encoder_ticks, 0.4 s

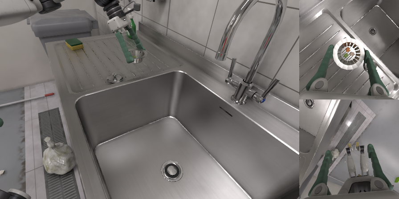R joints 161 -3 -90 99 -81 36 -165, 431 49 1065, 0 0 -100, 0 -100 0, 124. L joints -14 82 72 106 -84 0 92, 505 649 969, 50 -6 -87, -12 -99 0, 103. Torso joints 323. Camera 725 0 1276, -17 75 -63, 97 26 4
3884,2015,1023,3175,1124,2453,169,124,1890,2981,2867,3254,1097,2048,3098,103,323

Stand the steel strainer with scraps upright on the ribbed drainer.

3883,2014,1023,3175,1125,2452,169,124,1721,2924,2990,3228,1141,2065,3012,88,324
